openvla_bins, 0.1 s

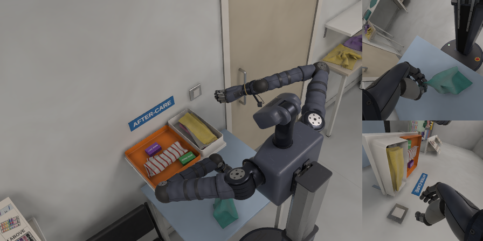R 215 -134 1782, -55 -16 82, -74 54 -39, 35, tips 15 22 124, 21 72 125, 4 72 125, -13 73 122, -27 74 110. L 231 333 1788, -18 73 66, -90 15 -41, 2, tips 16 -42 122, 21 -58 124, 4 -60 125, -13 -56 122, -28 -58 109. Base. Camera 1763, -13 -69 -71

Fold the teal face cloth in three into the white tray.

128 128 128 128 128 128 93 128 128 128 128 128 128 128 128 128 128 128 128 128 128 128 130 117 126 129 126 125 0 128 128 128 128 128 128 128 128 128 128 128 128 128 128 128 128 128 128
